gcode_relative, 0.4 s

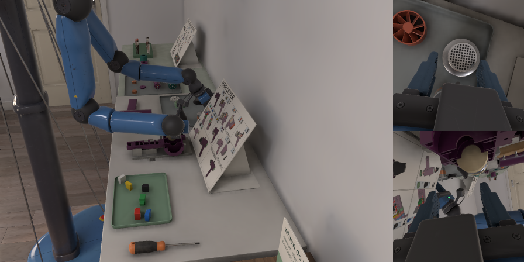R 410 -207 118, 35 79 -50, -91 40 1, 65. L 658 1 54, 56 -5 -83, -9 -100 1, 62. Base. Camera 25 -1393 802, 32 81 -49, 93 -36 1

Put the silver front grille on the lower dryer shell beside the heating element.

T2 G91 G1 X4.3 Y-5.9 Z-6.1
